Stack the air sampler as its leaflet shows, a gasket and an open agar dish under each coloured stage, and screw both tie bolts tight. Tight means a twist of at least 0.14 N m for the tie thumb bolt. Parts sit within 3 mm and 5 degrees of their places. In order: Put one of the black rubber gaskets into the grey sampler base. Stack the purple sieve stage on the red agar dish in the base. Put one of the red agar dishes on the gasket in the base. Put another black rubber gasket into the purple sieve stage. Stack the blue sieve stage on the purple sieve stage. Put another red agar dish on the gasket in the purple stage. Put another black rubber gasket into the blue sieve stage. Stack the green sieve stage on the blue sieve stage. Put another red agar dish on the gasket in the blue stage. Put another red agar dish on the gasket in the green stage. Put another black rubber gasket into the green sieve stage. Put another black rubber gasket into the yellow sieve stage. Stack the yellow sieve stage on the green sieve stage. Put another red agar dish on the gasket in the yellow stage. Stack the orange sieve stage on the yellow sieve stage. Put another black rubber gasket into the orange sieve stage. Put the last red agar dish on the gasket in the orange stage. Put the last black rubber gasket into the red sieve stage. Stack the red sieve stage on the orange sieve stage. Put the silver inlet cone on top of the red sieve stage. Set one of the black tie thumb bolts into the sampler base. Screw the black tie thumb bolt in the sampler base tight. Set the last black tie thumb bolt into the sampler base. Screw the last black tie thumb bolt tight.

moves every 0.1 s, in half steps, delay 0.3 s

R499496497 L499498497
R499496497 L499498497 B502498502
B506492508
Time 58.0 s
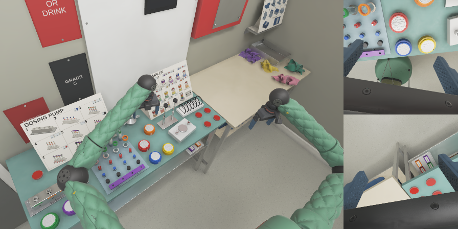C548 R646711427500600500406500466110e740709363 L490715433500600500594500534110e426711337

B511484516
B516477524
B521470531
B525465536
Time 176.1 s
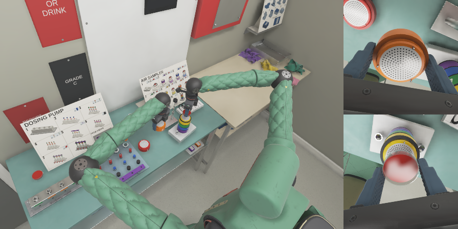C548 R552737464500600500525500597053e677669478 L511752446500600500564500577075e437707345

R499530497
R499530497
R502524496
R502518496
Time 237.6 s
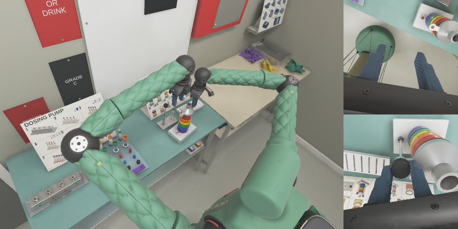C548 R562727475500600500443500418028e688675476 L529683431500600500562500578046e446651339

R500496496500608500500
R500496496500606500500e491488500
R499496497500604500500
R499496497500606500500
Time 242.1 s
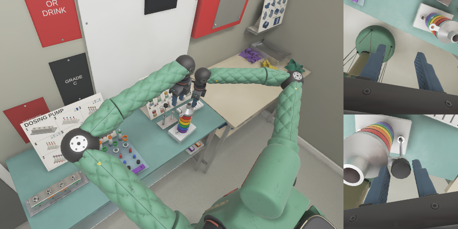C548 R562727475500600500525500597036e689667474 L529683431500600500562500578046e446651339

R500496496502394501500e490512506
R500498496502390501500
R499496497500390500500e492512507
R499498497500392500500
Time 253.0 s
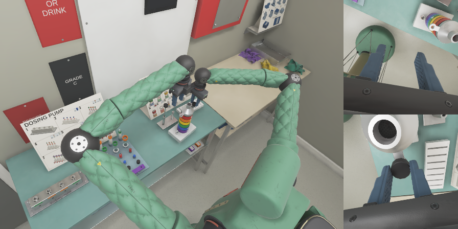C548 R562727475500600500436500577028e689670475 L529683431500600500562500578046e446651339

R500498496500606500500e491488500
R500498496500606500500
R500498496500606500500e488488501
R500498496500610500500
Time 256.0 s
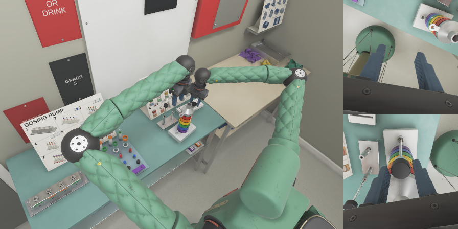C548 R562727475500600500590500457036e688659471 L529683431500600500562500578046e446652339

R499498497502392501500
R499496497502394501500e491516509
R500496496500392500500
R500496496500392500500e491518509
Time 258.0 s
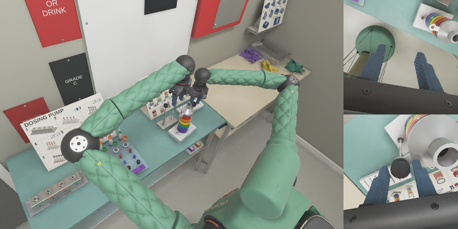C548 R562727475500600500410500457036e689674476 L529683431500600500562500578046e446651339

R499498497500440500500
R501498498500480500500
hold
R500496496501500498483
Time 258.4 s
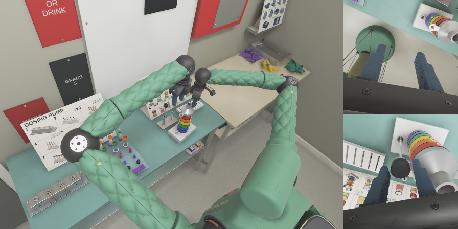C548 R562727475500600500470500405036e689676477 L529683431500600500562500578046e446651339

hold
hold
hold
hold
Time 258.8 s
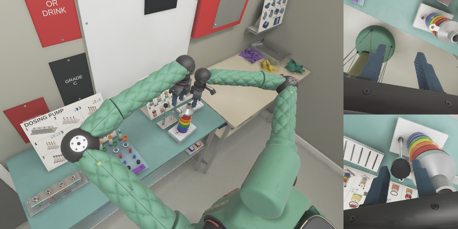C548 R562727475500600500478500402035e688677477 L529683431500600500562500578046e446651339

hold
R500498496500546500500e493494501
R500498496500592500500
R500498496500606500500e493492501
R500498496500610500500
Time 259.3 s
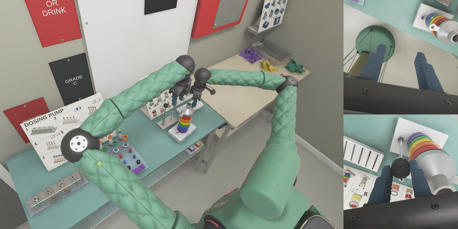C548 R562727475500600500478500402028e688677477 L529683431500600500562500578046e446651339

R500498496500606500500e490492502
R500498496500606500500
R500498496500608500500e493492501
R500498496500606500500
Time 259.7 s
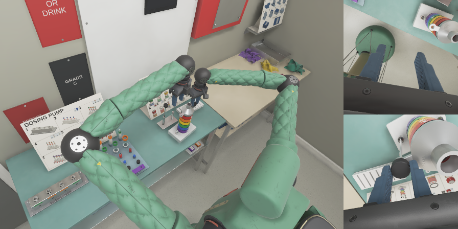C548 R562727475500600500412500453028e688674476 L529683431500600500562500578046e446651339

R500498496500606500500e490492502
R500498496500606500500
R500498496500608500500e488490501
R500498496500606500500
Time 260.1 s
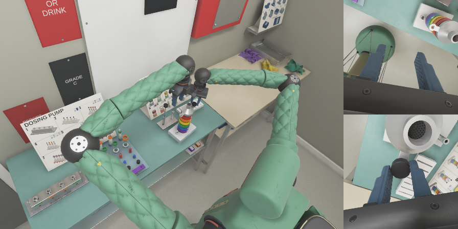C548 R562728475500600500405500532028e689672475 L529683431500600500562500578046e446652339

R500498496500606500500e488490501
R500498496500606500500
R500498496500606500500e488488501
R500498496500608500500
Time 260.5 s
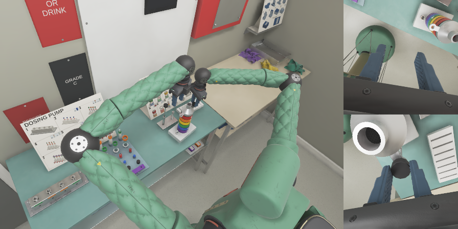C548 R562728475500600500459500591028e689670475 L529683431500600500562500578046e446652339

R500498496500608500500
R500498496500606500500e487488500
R500498496500604500500
R500498496500608500500e487486500
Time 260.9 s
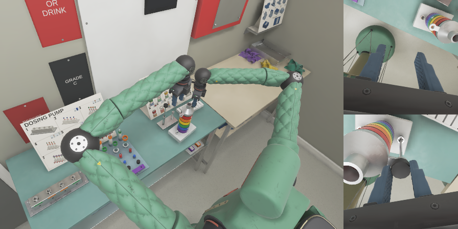C548 R562728475500600500539500592028e689667474 L529683431500600500562500578046e446651339

R500498496500608500500
R500498496500606500500e487486500
R500498496500606500500
R500498496500608500500e487486500
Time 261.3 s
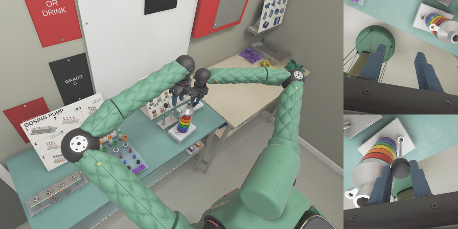C548 R562728475500600500594500534028e689664473 L529683431500600500562500578046e446651339

R500498496500608500500
R500498496500602500500e487486500
R500498496500562500500
R500498496500524500500
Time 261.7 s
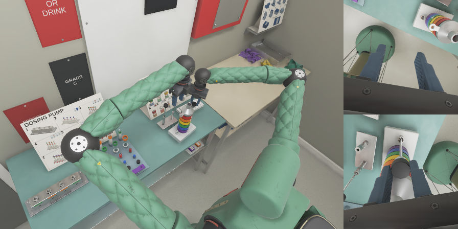C548 R562728475500600500589500455028e688660472 L529683431500600500562500578046e446651339

hold
hold
R501498498500502500514
R501498498500502500509
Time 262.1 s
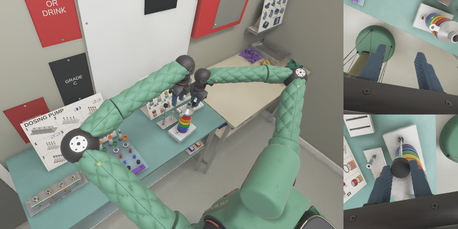C548 R562728475500600500567500426028e688658471 L529683431500600500562500578046e446651339

hold
hold
hold
hold
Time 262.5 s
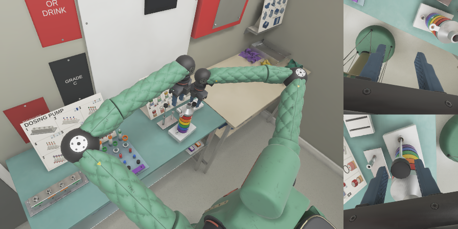C548 R562728475500600500567500425039e688658471 L529683431500600500562500578046e446651339

R500496496
R500494496 L501500498
R500486496 L499510511500496500500
R499474497 L495524527500490500500
R501460498 L493542544500482500500
R503448499 L491556556500474500500
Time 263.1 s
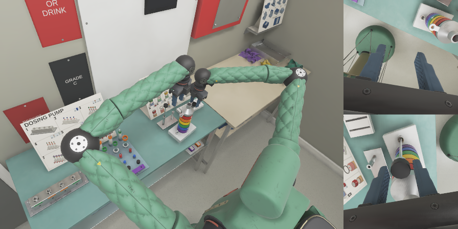C548 R562728475500600500566500425037e688658471 L529683431500600500562500578046e446652339

R512436504e502484492 L490560562500470500500
R523430512500500500533e513486489 L491560565502466501500
R544444523e531504489 L491558561502466501500
R561460534e543522491 L490562562502466501500
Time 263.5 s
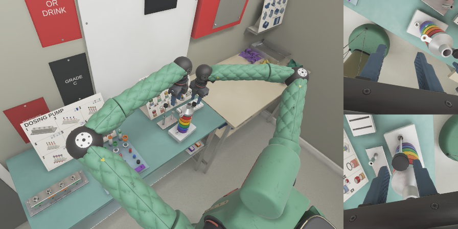C548 R563722475500600500566500425037e689656470 L528690439500600500554500584046e448655345

R564480538e542528493 L491560565502466501500
R557490534e535526493 L491562565500466500500
R542496524 L487562563501468498500
R525496513 L488552557503474499500
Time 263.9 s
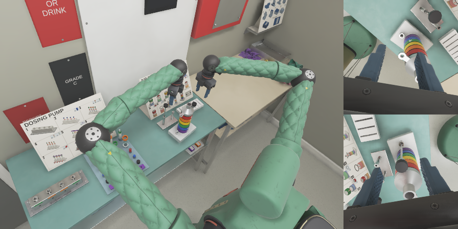C548 R570709480500600500566500425058e698657467 L525704454500600499530500595046e452661353

R512494504 L491540543502482501500e527528539
L493526526502490501500e523518530
L499510511
L500500500502498501500
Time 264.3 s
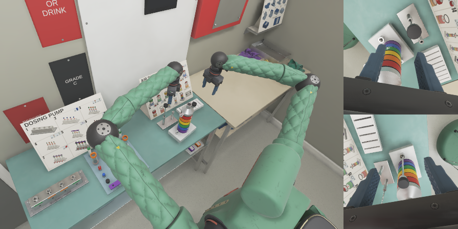C548 R581708488500600500566500425070e705662465 L523720471500600499504501600046e456667362

hold
hold
R499498497
hold
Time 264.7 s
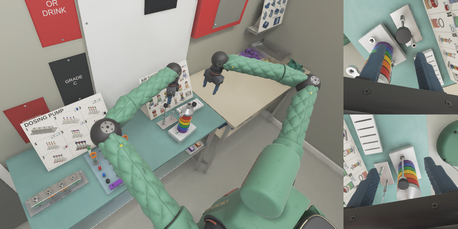C548 R582708488500600500566500425070e706662464 L522724475500600500499500600046e458668365

L501498498
hold
R499498497 L499496497
hold
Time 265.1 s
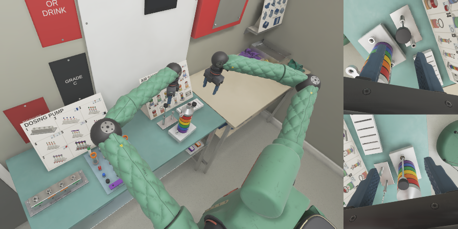C548 R582708488500600500566500425070e706662464 L522724475500600500499500600046e458668365

hold
hold
R500496496 L492514498500506500500
L486534497500510500500
L484546496500510500500
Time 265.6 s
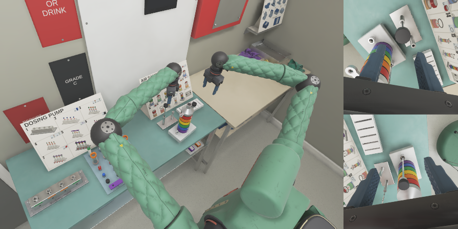C548 R582708488500600500566500425070e706662465 L522724475500600500499500600046e459668365

L486546497501508498500
L492534498
L499520497500502500500
L502504496
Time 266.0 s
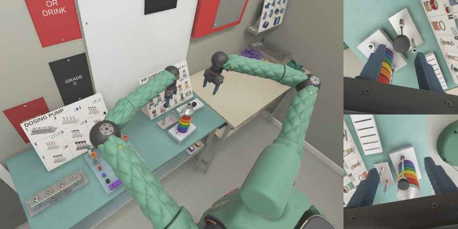C548 R582708488500600500566500425070e706662465 L520731475500600500505500600046e457673364

hold
L499498497502500501473
R497496496
hold
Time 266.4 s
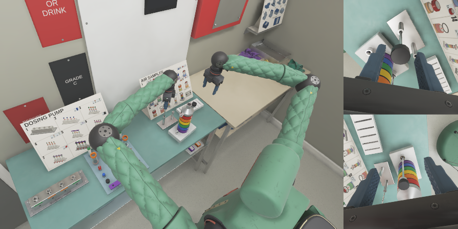C548 R582708488500600500566500425070e706662464 L519736475500600500507500600046e456676365

hold
hold
hold
hold
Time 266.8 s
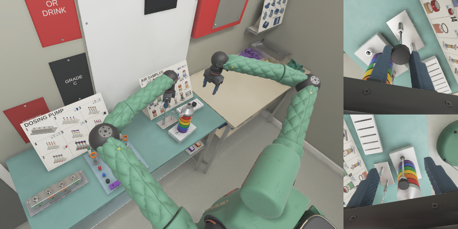C548 R582708488500600500566500425070e706662465 L519736475500600500507500600029e456676364

hold
L500484496e511498510
L500468496e511490508
L500450496e513484509
L500434496e515482510
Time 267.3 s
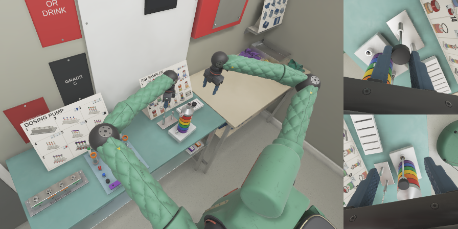C548 R582708488500600500566500425070e706662465 L519736475500600500507500600028e456676364

L499414497e518474509
L502406496500498500500e522464509
L513402493500494500500e527458509
L522400489500488500500e528460510
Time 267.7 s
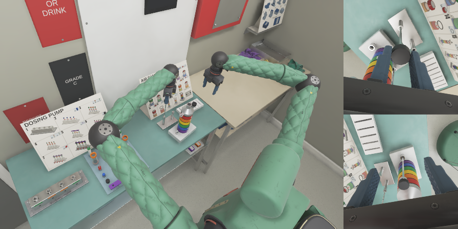C548 R582708488500600500566500425070e706662464 L519726475500600500507500600028e457671364

L525402486500484500500e530460511
L524406483500482500500e529460509
L529406479500482500500e531456505
L534412470500482500500e528458503
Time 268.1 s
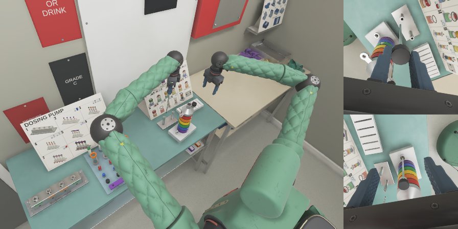C548 R582708488500600500566500425070e706662465 L522703474500600500500500600028e460660363

L543420457500480500500e523460499
L549438445500482500500e515466492
L549466437500484500500e506480489
L547490436500486500500e497490489
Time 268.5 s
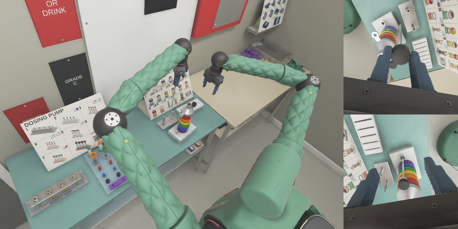C548 R582708488500600500566500425070e706662465 L529684469500600500486500599028e465648361

L533508450499490497500e496500495
L520510465e496506503
L510506480498498499500e500512509
hold
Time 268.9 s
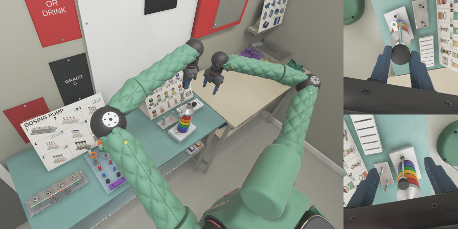C548 R582708488500600500566500425070e706662465 L540678456499600501475499597028e465641356

hold
hold
hold
hold
